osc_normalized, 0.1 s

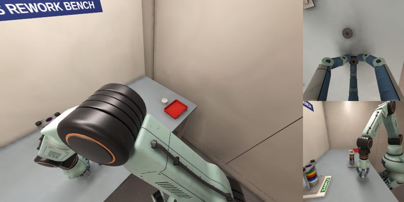R 311 411 884, 0 1 -100, -91 41 0, 19, tips 0 -17 146, 16 9 146, -15 9 146. Base. Camera 47 175 1515, 64 -31 -70, -43 -90 0

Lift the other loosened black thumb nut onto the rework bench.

[0.001, 0.001, -0.031, 0.000, -0.004, 0.002, 0.94, 0.000, 0.000, 0.000, 0.000, 0.000, 0.000, 0.000, 0.000, 0.000, 0.000, 0.000, 0.000]
